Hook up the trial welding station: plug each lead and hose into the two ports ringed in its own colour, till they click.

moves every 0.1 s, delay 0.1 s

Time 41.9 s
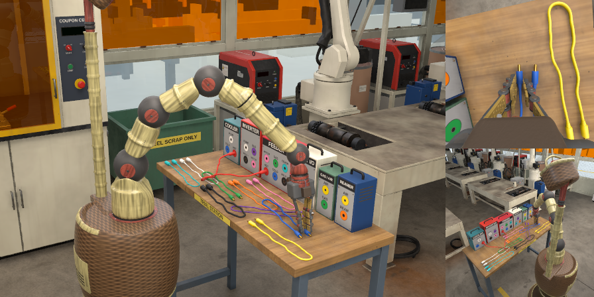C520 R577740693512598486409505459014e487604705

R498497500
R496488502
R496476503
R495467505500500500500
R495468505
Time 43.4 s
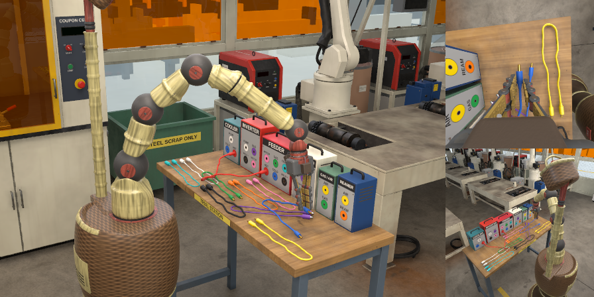C520 R575715695512598487413504451014e476594706

R498441502500487501500
R499440502500488501500
R499441502499488500500
R498441503499487500500
R496442505500487500500
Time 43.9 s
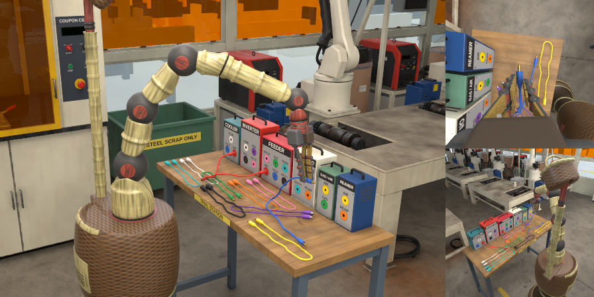C520 R575686696515598489426503433014e465586706

R496443508500487501500
R493450515500486501500
R490458524499486500500
R485469533499486500500
R481476540500486500500
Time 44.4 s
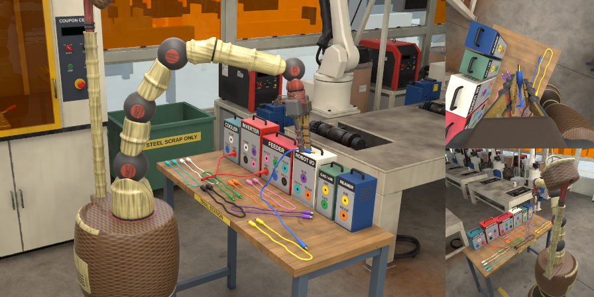C520 R572662703517598492445503417014e457581707

R479487547500486501500
R478493551500487501500
R477499553500488501500
R477498554501488500500
R476499553501487500500
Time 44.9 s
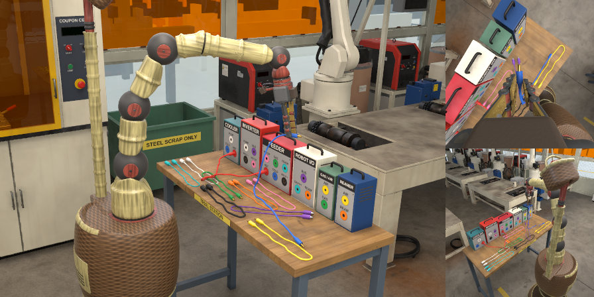C520 R562657728518598495465501406014e447578712

R476498553501487500500
R476499553501487501500
R477498553501487501500
R477501552500487501500
R478505550500487500500
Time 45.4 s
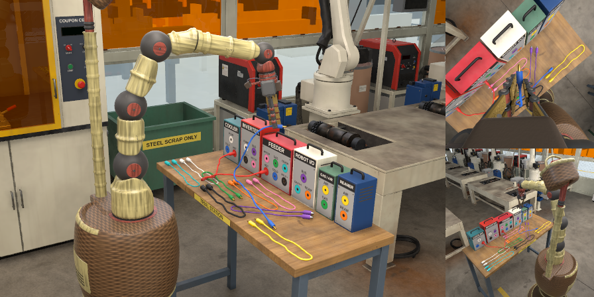C520 R550657756518598499488501401014e441577717

R479513545501487500500
R481521538501486501500
R485532530501486501500
R488540522501486500500
R490548514500486500500
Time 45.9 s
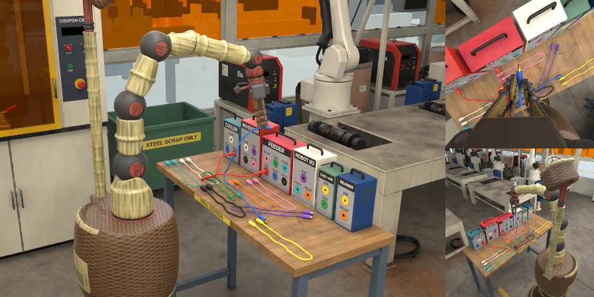C520 R541668777518598503512500401014e440578721

R492552508500487500500
R493555505500487500500
R494556503501487500500
R494556503501488500500
R496555503500489500500
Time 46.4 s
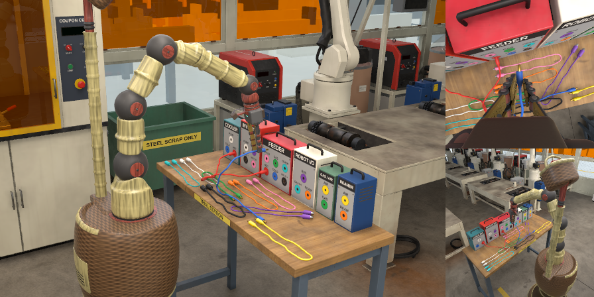C520 R537696782517598507535500406014e445581726

R499553505500489499500
R502550506500490499500
R506543507500493499500
R510535508500495500500
R512525508501497500500
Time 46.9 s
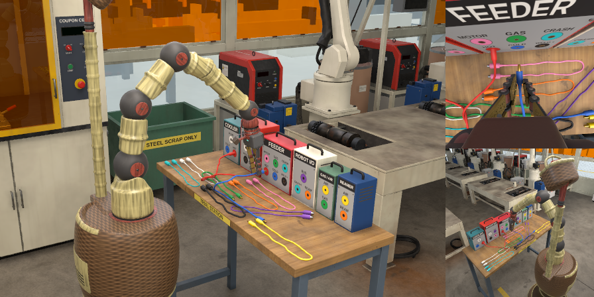C520 R538722785516598508550499413014e456588733

R513517508501498500500
R512508506
R509503504
R506499502
R503499501
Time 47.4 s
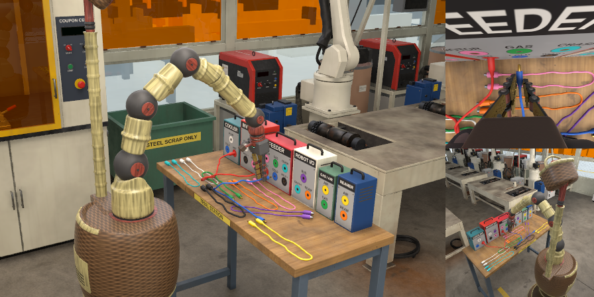C520 R544729789515598509552500415014e464594738

R502498500
hold
R500498499
hold
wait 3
R500498497
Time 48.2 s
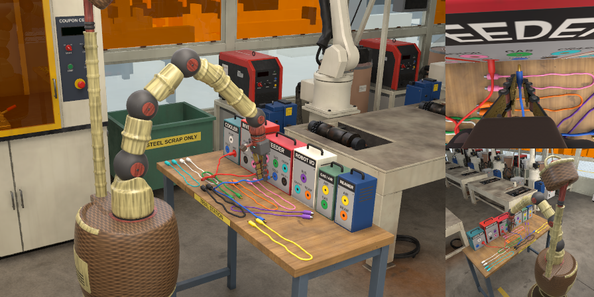C520 R545729790515598510552500415014e465595738

hold
hold
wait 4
R504498500500499499500
R507498502
R508498503500499500500
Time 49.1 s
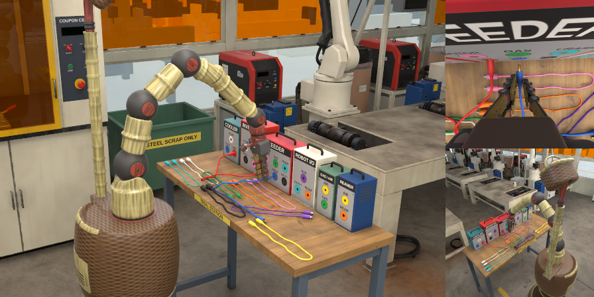C520 R545729789516598510552500415014e465595738

R507499503
R507498503
R506498502501500499500
R505498502
R503498501
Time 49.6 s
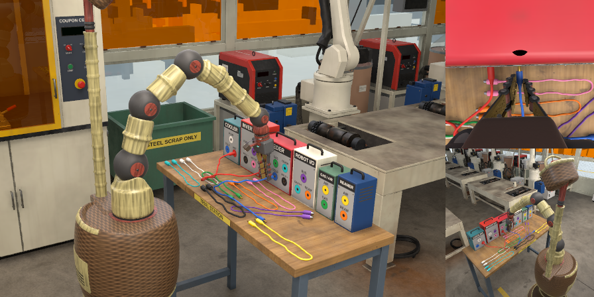C520 R549729791515598510553500415014e467596740

hold
hold
R508497504501500498500
R512496507
R516495509502500497500
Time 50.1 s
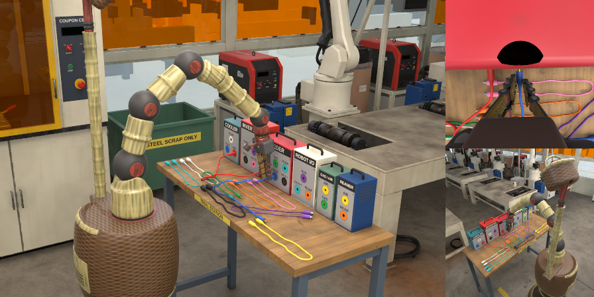C520 R550729792516598510553500415014e468597740

R517494509
R518492510503500496500
R519492510503500495500
R518492510
hold
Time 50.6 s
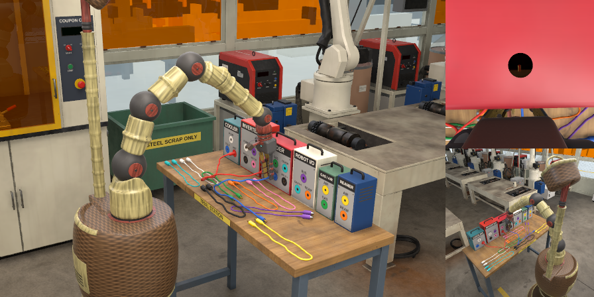C520 R552729793514599509553500415014e471599742

hold
hold
R505496502502500497500
R497500497501500499513
R495501496
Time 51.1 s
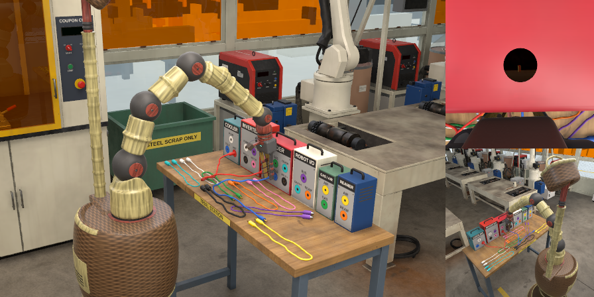C520 R552729793514599509553500415014e471599742

hold
hold
hold
R498498497
hold
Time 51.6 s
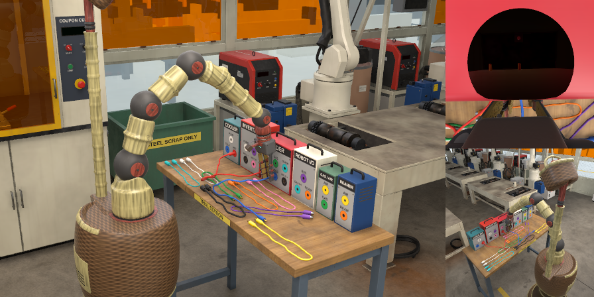C520 R551729792515598510553500415027e469597741

Re507500505
hold
hold
hold
hold
R492478492500501500500
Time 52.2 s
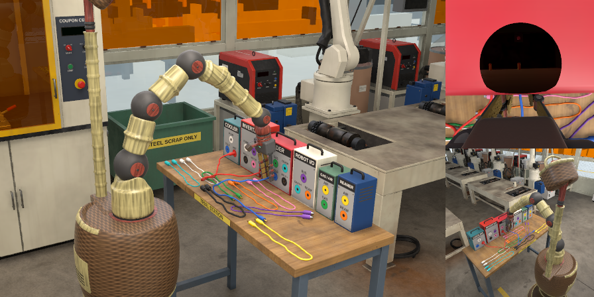C520 R551729792515598510553500415027e469597741

R486460485500504500500
R485458476500510500500
R487475470500516501500
R492490468500519501500
R495496470501520500500
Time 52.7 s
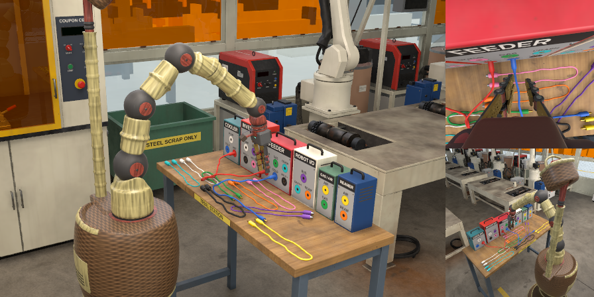C520 R545716784516598508542500409027e459589733

R494498470501520500500
R493497469500520500500
R493498469500520501500
R494498469500520500500
R495498470500520500500
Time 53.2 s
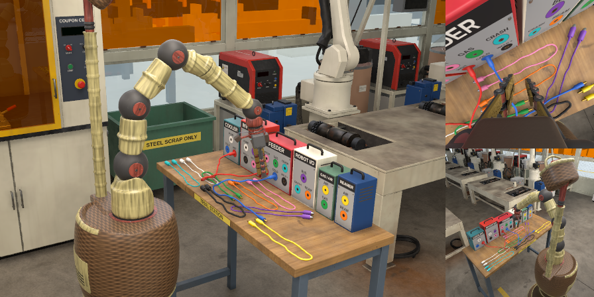C520 R542715769518598503508502400027e454585727

R494498470500520500500
R494498470500519500500
R493498469501519500500
R494498469501520500500
R494498470500520500500
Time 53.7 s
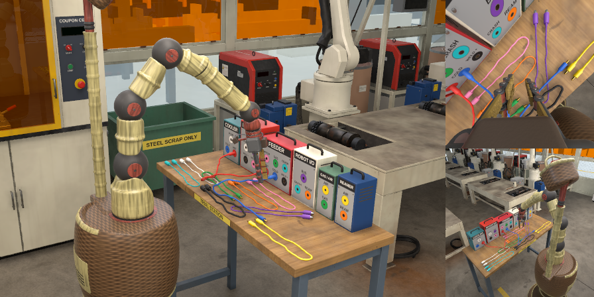C520 R539715752518598498470503405027e449583721

R494498470500520500500
R494498470500519500500
R493498470500519500500
R493498470500520500500
R494498470500520499500
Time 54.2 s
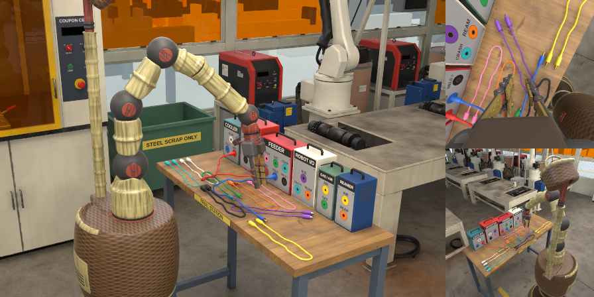C520 R536715739517598493442504419027e446582717

R494498470500519499500
R494498474499517500500
R494498478499515500500
R496498484500511500500
R497499490500506500500
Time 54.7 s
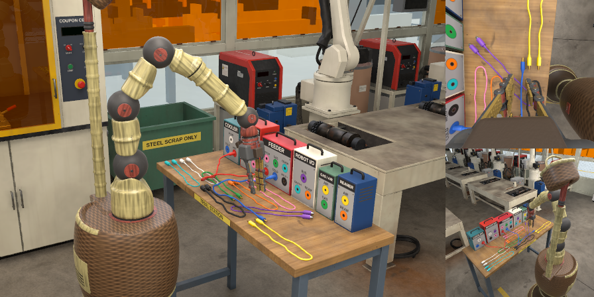C520 R534714725514598488419504442027e443581714

R499498495500503500500
hold
hold
R499499500
hold
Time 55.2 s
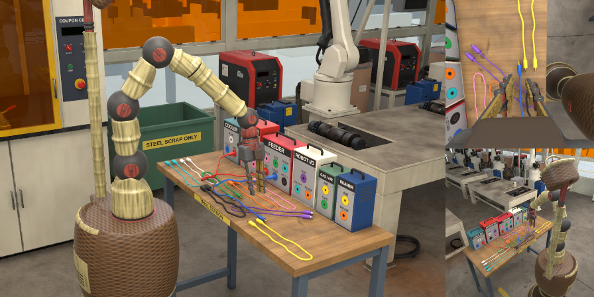C520 R533714722513598487415505447027e443581713

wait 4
R498499500
hold
R499498500
hold
R500500500500500500486
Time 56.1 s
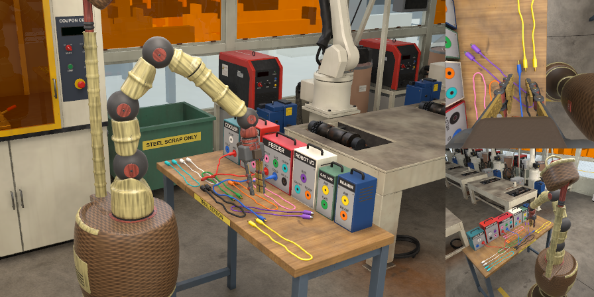C520 R533714723513598487416505447027e443581713

R500511500502499502500
R501523501505498503500
R502530501506498504500
R501530502507498504500
R501529502507498504500
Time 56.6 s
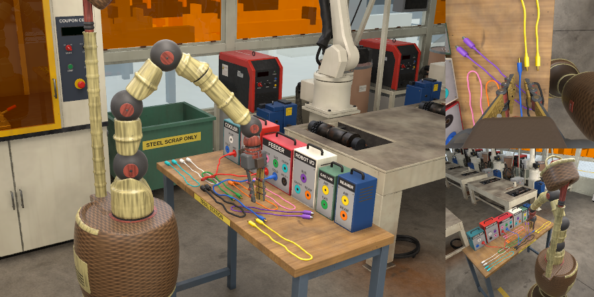C520 R534724723509599494417504445017e450584714

R500527501506498503500
R500517501504499502500
hold
R499498500
hold
